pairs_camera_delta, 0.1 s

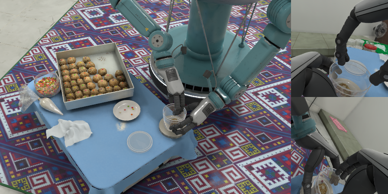R 99 29 1018, 2 77 63, 29 60 -74, 45, tips 15 17 124, 21 77 126, 4 77 126. L 111 80 1048, -74 28 61, 31 -66 69, 68, tips 15 -6 125, 21 -89 126, 4 -88 125. Camera 851, 2 -70 -72

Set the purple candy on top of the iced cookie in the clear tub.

R: position x=-3 y=-3 z=+5 rotation rx=-0.7 ry=+0.1 rz=-0.1 grip=+1 thumb thumb_x=+0 thumb_y=+0 thumb_z=+0 index index_x=+0 index_y=+0 index_z=+0 middle middle_x=+0 middle_y=+0 middle_z=+0 | L: position x=-4 y=-6 z=+7 rotation rx=+0.8 ry=-0.1 rz=+0.1 grip=-14 thumb thumb_x=+0 thumb_y=-7 thumb_z=+0 index index_x=+0 index_y=+6 index_z=+0 middle middle_x=+0 middle_y=+1 middle_z=+0
